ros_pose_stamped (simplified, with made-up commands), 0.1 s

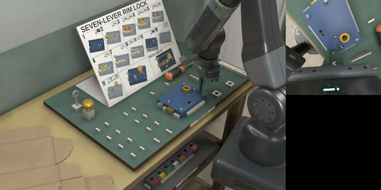R 333 -166 882, 0 0 -100, 78 -62 -1, 14. Base. Camera -36 885 1694, 40 -68 -61, -85 -52 2
pose: {position: {x: 0.3328, y: -0.1665, z: 0.8815}, orientation: {x: -0.900, y: -0.435, z: 0.002, w: 0.002}}
gripper: {position: 0.0139}
base: {forward: 0.0000, left: 0.0000, turn_left: 0.000}

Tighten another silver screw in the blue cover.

pose: {position: {x: 0.3332, y: -0.1665, z: 0.8811}, orientation: {x: -0.760, y: -0.650, z: 0.000, w: 0.003}}
base: {forward: 0.0000, left: -0.0001, turn_left: 0.000}
